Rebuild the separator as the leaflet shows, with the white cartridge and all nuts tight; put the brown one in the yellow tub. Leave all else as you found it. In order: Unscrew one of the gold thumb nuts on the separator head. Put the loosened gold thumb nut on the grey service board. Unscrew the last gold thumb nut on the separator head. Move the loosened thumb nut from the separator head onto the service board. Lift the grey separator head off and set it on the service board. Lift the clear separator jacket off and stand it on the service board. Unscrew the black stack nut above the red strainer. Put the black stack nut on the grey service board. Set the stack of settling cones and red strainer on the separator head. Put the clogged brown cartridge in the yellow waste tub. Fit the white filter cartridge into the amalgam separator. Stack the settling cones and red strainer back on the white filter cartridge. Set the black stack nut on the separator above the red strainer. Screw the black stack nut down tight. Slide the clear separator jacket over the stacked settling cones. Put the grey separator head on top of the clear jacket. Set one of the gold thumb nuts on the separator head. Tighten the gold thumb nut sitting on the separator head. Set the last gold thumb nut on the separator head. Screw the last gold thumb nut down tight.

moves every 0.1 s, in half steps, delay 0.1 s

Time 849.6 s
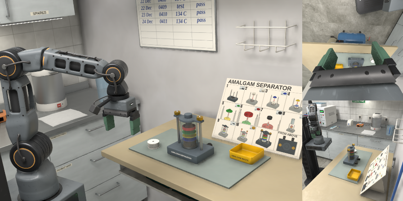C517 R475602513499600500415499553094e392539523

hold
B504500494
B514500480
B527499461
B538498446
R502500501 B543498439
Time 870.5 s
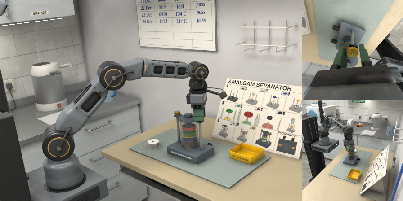C517 R546622579500600500454500411035e465563556

R500500500503618499500
R500500500501618498500
R500500500500620500500
R500500500501620503500
R500500500502618501500
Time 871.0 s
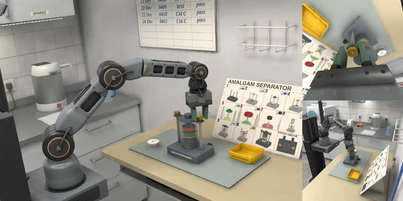C517 R546622579500600500400500501035e465563556

R500500500502618501500
R500500500500618500500
R500500500500618500500
R500500500502620501500
R500498500502612501482
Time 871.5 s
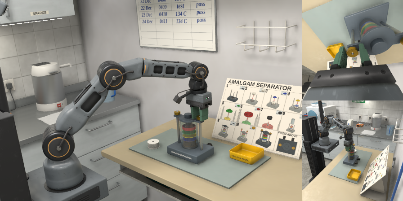C517 R546622579500600500465500594035e465563556

R500500500500576500500
R500500500500528500500
R500500500500462500500
R500500500500408500500
R500500500498384499500
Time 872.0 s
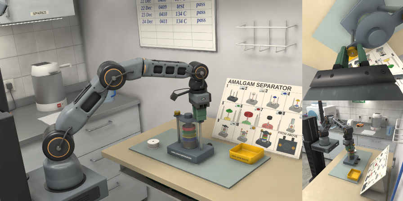C517 R546622579500600500456500590026e465563556

R500500500498380499500
R500500500498380499500
R500500500500380500500
R500500500500378500500
R500500500498378499500
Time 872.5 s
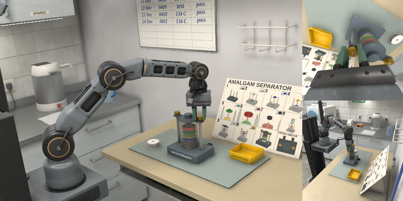C517 R546622579500600500401500489025e465563556

R500500500498378499500
R500500500500380500500
R500500500500380500500
R500500500498380499500
R500500500498378499500
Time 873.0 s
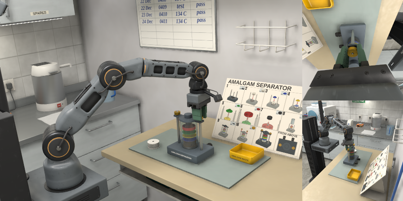C517 R546622579500600500456500410025e465563556

R500500500500386500500
R500496500500428500500
R500492500
hold
hold
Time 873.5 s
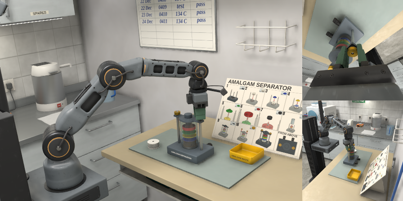C517 R546621579500600500508500400025e465563556

hold
R500484500500502500500
R501468498500510500500
R504466495500546500500
R510478491502584501500
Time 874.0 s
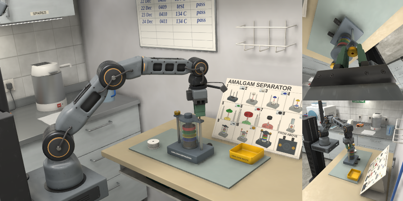C517 R547616579500600500485500401025e465563556

R517492483502604501500
R524500477500606500500
R529512470500606500500
R533528470500606500500
R534546468500606500500
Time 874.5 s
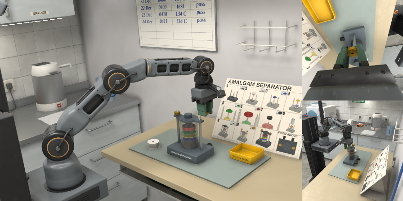C517 R553618573500600500414500449025e470568554

R535564466500606500500
R530580471503600499500
R526592476501594498500
R520600482500584500500
R516604487500574500500
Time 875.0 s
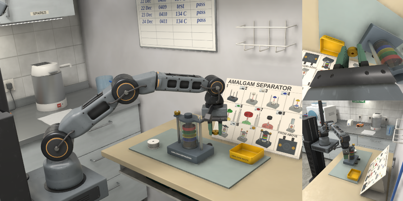C517 R560640566500600500406500535025e477578552

R510604491501564498500
R507600494501556498500
R503584497500538500500
R503564499500520500500
R500538500500508500500
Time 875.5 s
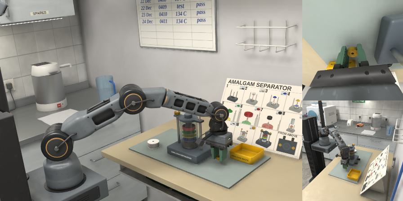C517 R562665564500600500430500571025e482587552

R499520502
R499508502
hold
hold
R500504500500500500512
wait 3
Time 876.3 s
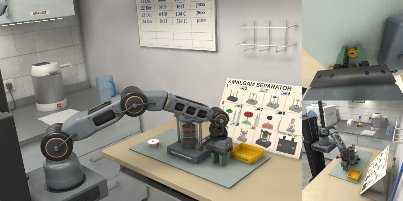C517 R562667564500600500430500572025e483588552

hold
R500500500
R500486500
R500468500
R487456491500520500503
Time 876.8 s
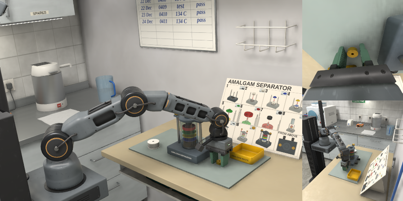C517 R562665564500600500430500572037e482587552

R465456474500554500500
R448454463502580501500
R440448466502596501500
R438438478500602500500
R439432491500604500500
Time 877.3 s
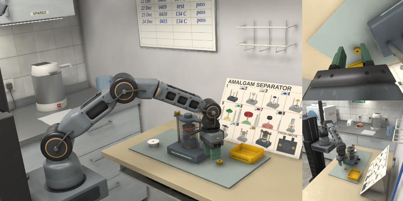C517 R551652557500600500485500599040e471567548

R440430505502604501500
R443428519501604503500
R447426531501604503500
R451426543502604501500
R453430555502604501500
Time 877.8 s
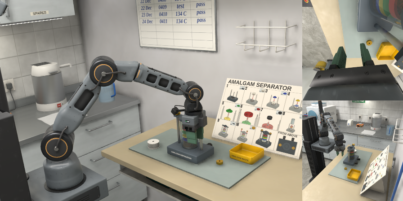C517 R536633561500600500573500568040e455553548

R458434565501604503500
R465440574501604503500
R472448584502602501500
R478456590502600501500
R484466597502596501500
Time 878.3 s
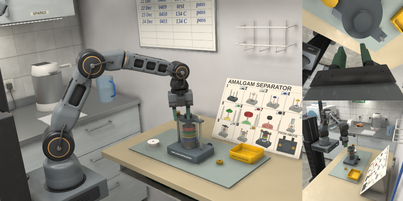C517 R526616583500600500596500472040e447550554

R490478593502588501500
R495486586502578501500
R497494563500556500500
R499498530500526500500
hold
